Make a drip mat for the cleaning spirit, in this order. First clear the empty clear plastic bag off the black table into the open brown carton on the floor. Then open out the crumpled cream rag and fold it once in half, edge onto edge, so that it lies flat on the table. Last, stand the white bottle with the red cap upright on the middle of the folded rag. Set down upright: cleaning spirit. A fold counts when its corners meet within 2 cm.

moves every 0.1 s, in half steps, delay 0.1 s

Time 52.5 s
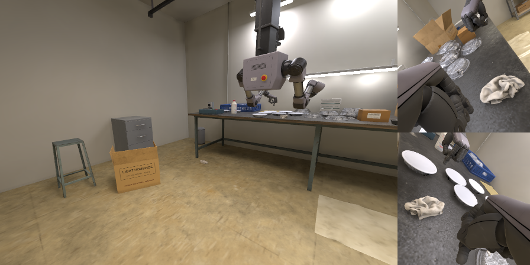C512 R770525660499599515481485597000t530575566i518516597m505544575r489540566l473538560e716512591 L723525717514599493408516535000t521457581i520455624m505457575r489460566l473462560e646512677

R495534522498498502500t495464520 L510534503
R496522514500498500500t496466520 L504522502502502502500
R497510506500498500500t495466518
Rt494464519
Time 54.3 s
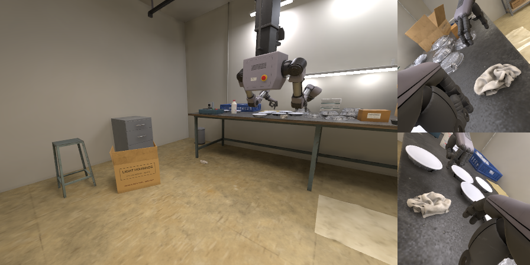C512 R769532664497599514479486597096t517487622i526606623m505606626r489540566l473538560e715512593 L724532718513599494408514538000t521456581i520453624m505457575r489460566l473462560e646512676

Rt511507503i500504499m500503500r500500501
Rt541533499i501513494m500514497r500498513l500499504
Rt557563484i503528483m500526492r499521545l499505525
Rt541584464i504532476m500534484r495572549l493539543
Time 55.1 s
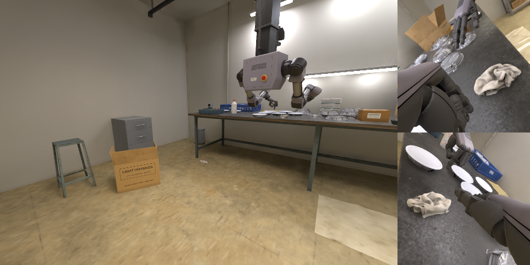C512 R769532664497599514479486597031t560601576i530642599m505651604r481638604l457618590e715512593 L724532718513599494408514538000t521456581i520453624m505457575r489460566l473462560e646512676

Rt496489508i496466525m500464520r502480512l501496502
Rt491475513i493434527m500415511r506435515l508463517
Rt480462509i492425515m500407473r508409481l515428500
Rt468456498i495443501m500438454r505430449l514430468
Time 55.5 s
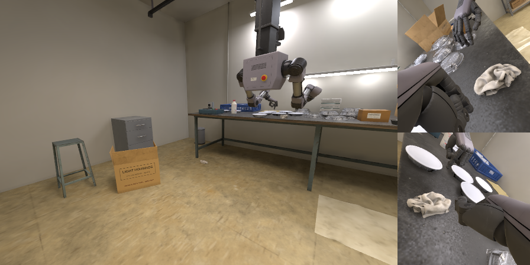C512 R769532664497599514479486597000t548578588i523577629m505564613r487569614l466576603e715512593 L724532718513599494408514538000t521456581i520453624m505457575r489460566l473462560e646512676

Rt475468496r502470456l507462458
Rt486484495i499487496m500496488l501491473
Rt493497494i500496499m500499494r500500494l500499492
Rt497498497i500496499m500500495r500501495l500499497
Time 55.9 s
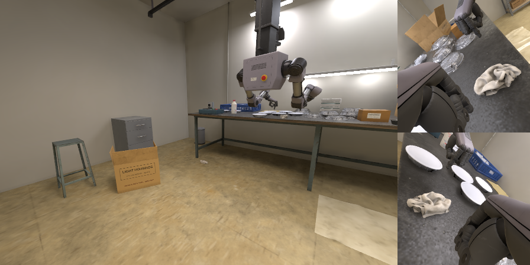C512 R769532664497599514479486597000t523547582i520548625m505544578r489539569l473538561e715512593 L724532718513599494408514538000t521456581i520453624m505457575r489460566l473462560e646512676

Ri500498500 Lt506495503i501487504m500500504r500500501
Ri500499500r500500499l500500499 Lt519481508i504455504m500492528r500501514l500501504
Lt528467506i507425489m500451550r499481543l499495525
Lt527458497i508424471m500407532r495432549l493461543
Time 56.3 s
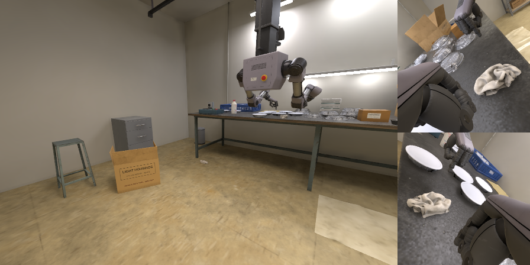C512 R769532664497599514479486597000t521545581i520547624m505544574r489540566l473537560e715512593 L724532718512599494408514538000t541438589i525406628m505445609r489459587l473464569e646512676

Lt515460486i506451470m500408499r492404518l485425526
Lt503473486i503476478m500446480r493425489l484426497
Lt498489493i501492491l491457482
Lt497498500i500501500m500503502r499493494
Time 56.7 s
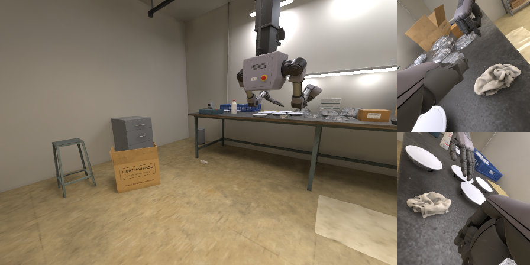C512 R769532664497599514479486597000t521545581i520547624m505544574r489540566l473537560e715512593 L724532718513599494408514538028t557399576i530358599m505353608r481364605l457383590e646512676

Lt497507509i499508508m500542519r502521513l501503503
Lt491514515i498516513m500592501r507574511l509540517
Lt482519515i497523515m500594454r508596472l516576498
Lt482515510i498518510m500555438r505567440l514571463
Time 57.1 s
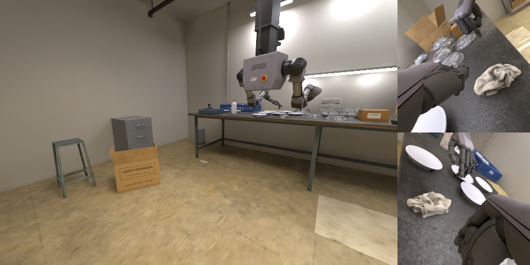C512 R769532664497599514479486597000t521545581i520547624m505544574r489540566l473537560e715512593 L724532718513599494408514538000t550409588i528375614m505429620r486419620l462409603e646512676

Lt486510504i499509504m500512459r501524452l507537452
Li500504501l501508473
Li500498498m500500496r500499494l500500493
Ri500501500 Lr500498495l500499496
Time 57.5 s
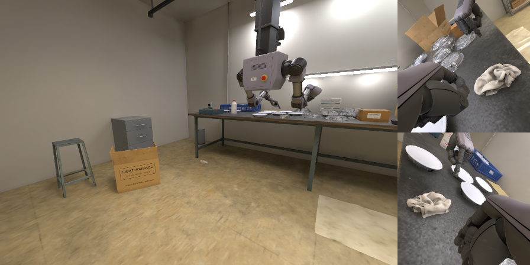C512 R769532664497599514479486597000t521545581i520547624m505544574r489540566l473537560e715512593 L724532718513599494408514538000t533422594i526395624m505460565r489464562l473465558e646512676

Rt505505503i501513504m500500504r500500501 Li501495497m500500499
Rt519520508i504545504m500508528r500498513l500500504
Rt529533506i507573489m500549550r499522545l499505524
Rt528541497i508575471m500593531r495572548l493538543
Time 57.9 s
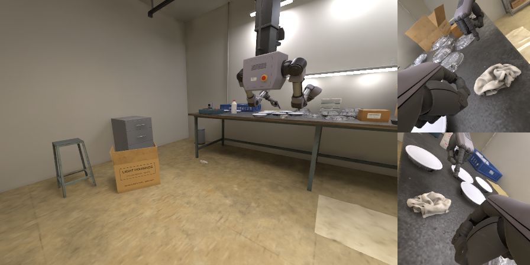C512 R769532664497599514479486597000t535557588i523578630m505547595r489538576l473537563e715512593 L724532718513599494408514538000t533422594i526394624m505460564r489462559l473464554e646512676

Rt515540486i506550469m500592499r491600514l485575526
Rm500554480r492579483l485573500
Rt497511492i501508491
Rt496502499i500499500m500497502r499508493
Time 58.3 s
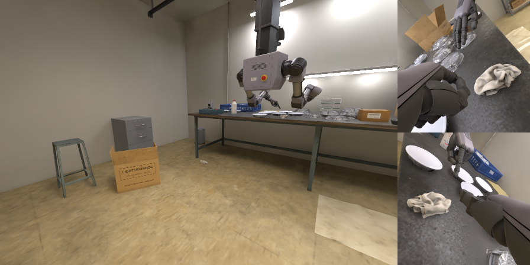C512 R769532664497599514479486597027t558602576i530639602m505647608r480642600l457616592e715512593 L724532718513599494408514538000t533422594i526394624m505460564r489462559l473464554e646512676

Rt497494508i499494506m500458519r502481514l501496503
Rt492486515i498484513m500408502r507425518l509460515
Rt483481516i497477514m500405455r509399480l516425494
Rt479483510i498481510m500444439r506426443l514431461
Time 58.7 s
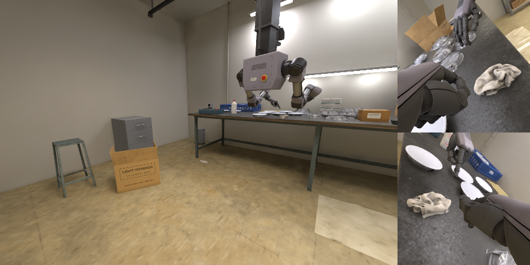C512 R769532664497599514479486597000t548589590i528621617m505552607r488564614l467571603e715512593 L724532718513599494408514538000t533422594i526394624m505460564r489462559l473464554e646512676

Rt485490504i499490504r501472449l506465452
Rt493495502l501493474
Rt498498500i500499500m500501496r500500494l500500494
Rr500501495l500501496
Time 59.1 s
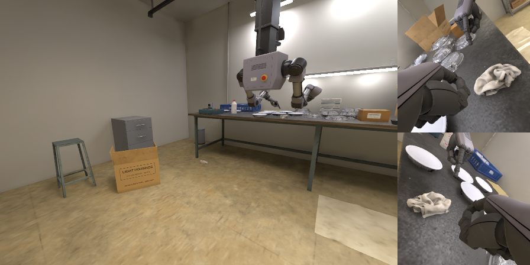C512 R769532664497599514479486597000t533579595i526610621m505540565r489537562l473535558e715512593 L724532718513599494408514538000t533422594i526394624m505460564r489462559l473464554e646512676

R500500500502498498500t500499500 L500502498498496500500
R498502500502494496500 L499504496496492500500
R496504501505486495500 L497506492492488501500
R494506503507480491500 L498506488488482502500
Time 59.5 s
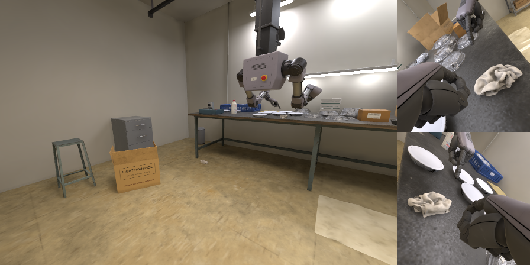C512 R769532665499599516474485595000t533578594i526610621m505540564r489538559l473536554e715512592 L724533717513599492406515532000t533422594i526394624m505460564r489462559l473464554e645513675

R494508503509476489500 L498508486484476502500
R492510503512472487500 L494512483480472501500
R492512503512470485500 L492512481480472501500
R492510503512468485500 L494512481480472501500
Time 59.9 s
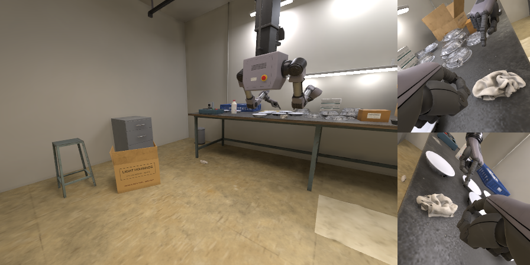C512 R767534666504597522457481588000t533578594i526610621m505540564r489538559l473536554e716512591 L723534714514598482402516514000t533422594i526394624m505460564r489462559l473464554e643516672

R491510505512468485500 L496512481479470503500
R491512507512470487500 L498514482479472503500
R487514506512470487500 L498516482480472501500
R487514506512470485500 L498516482480470501500
